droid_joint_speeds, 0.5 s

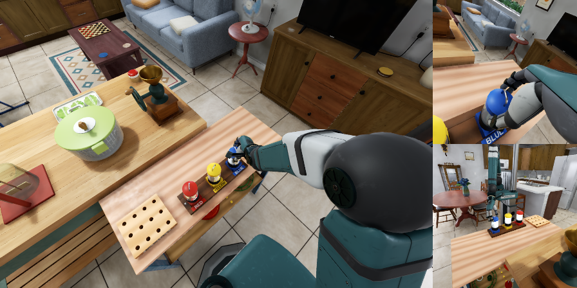R joints -60 30 124 -16 30, 300 474 135, -19 28 -94, 80 59 1, 58, tips 15 10 125, 24 83 125, 6 83 125. Torso joints 726. Base. Head 50 57. Camera -15 227 805, 35 42 -84, 77 -64 0

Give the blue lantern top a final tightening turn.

[0.00, 0.00, 0.00, 0.00, 0.00, 0.65, 0.007, 0.071, -0.022, -0.004, -0.036, -0.009, -0.002, -0.034, -0.012, 0.000, 0.000, 0.000, 0.000, 0.00, 0.00]
